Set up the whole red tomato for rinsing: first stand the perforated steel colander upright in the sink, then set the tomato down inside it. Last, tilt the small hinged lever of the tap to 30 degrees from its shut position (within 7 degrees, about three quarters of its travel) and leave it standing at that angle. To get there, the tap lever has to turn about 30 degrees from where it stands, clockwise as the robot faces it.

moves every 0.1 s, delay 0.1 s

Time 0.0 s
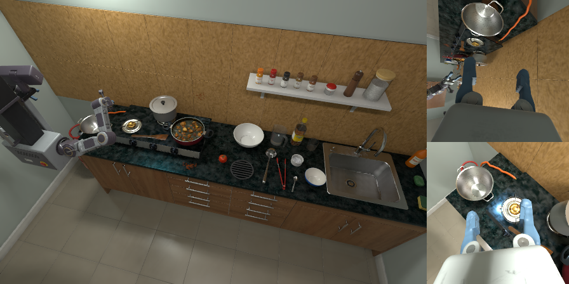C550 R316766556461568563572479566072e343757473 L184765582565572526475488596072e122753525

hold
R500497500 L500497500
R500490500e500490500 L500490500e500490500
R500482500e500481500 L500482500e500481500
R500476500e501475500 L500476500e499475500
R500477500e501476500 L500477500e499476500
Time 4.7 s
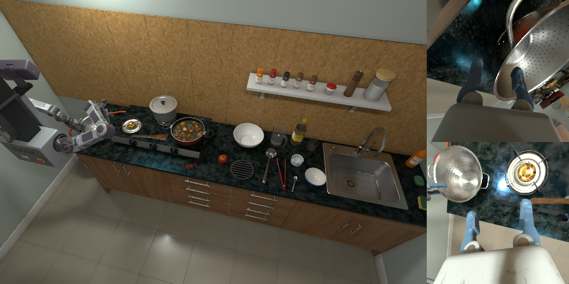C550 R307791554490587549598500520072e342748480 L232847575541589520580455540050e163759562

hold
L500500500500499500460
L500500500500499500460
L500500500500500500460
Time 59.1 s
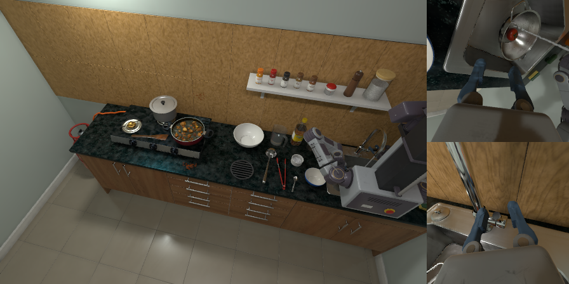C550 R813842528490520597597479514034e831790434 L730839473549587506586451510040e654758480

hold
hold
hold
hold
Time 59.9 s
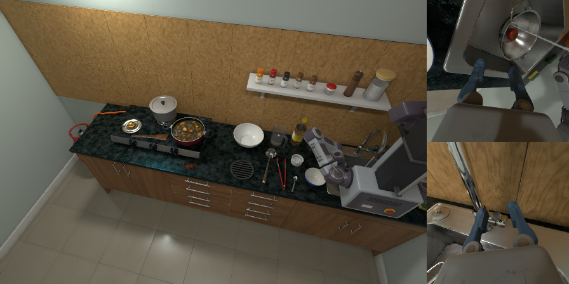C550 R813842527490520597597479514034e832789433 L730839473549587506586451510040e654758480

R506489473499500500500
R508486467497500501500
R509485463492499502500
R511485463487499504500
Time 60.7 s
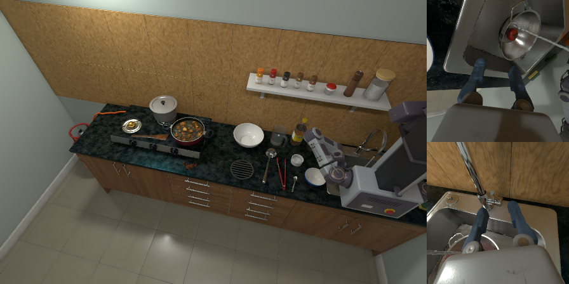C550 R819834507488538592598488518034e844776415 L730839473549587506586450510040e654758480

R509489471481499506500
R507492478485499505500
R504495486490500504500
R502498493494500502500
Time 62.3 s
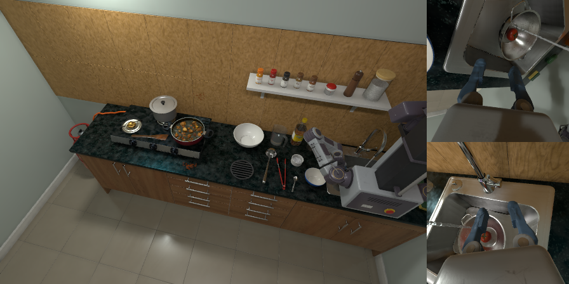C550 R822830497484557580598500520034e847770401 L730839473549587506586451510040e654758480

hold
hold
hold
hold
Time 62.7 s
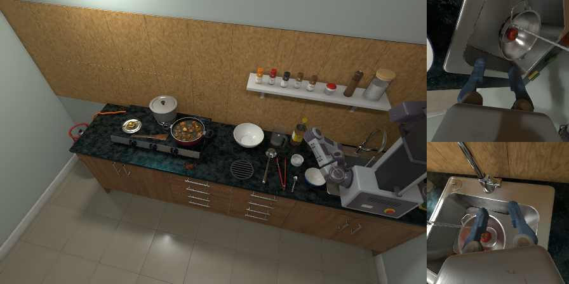C550 R822830497484557580598500520034e847770401 L730839473549587506586451510040e654758480

hold
hold
hold
hold
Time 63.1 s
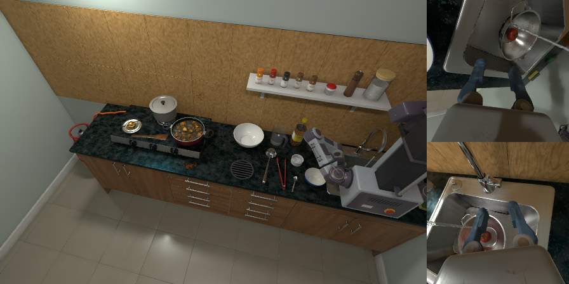C550 R822830497484557580598500520034e847770401 L730839473549587506586451510040e654758480

hold
hold
hold
hold
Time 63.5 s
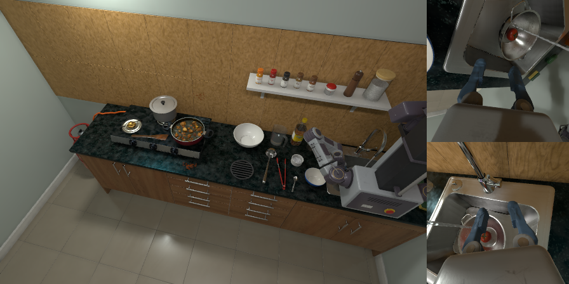C550 R822830497484557580598500520034e847770401 L730839473549587506586451510040e654758480

hold
hold
hold
hold
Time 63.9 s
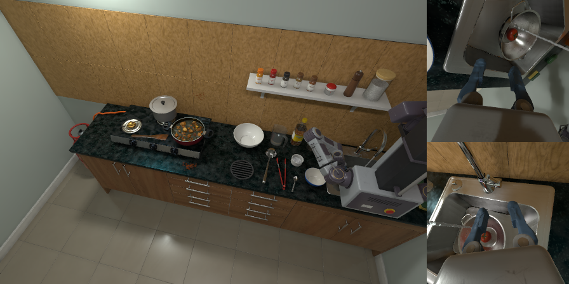C550 R822830497484557580598500520034e847770401 L730839473549587506586451510040e654758480

hold
hold
hold
hold
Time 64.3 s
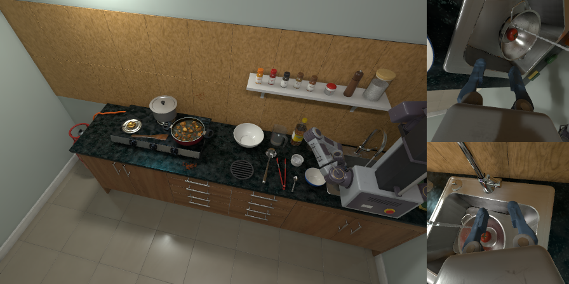C550 R822830497484557580598500520034e847770401 L730839473549587506586451510040e654758480

hold
hold
hold
hold
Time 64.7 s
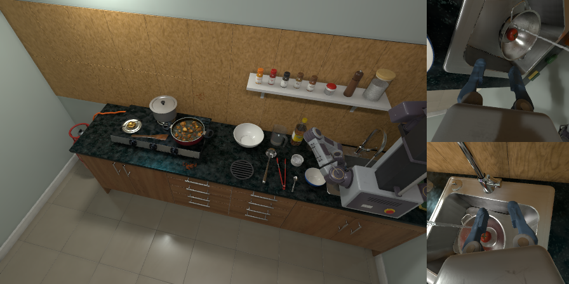C550 R822830497484557580598500520034e847770401 L730839473549587506586451510040e654758480

done
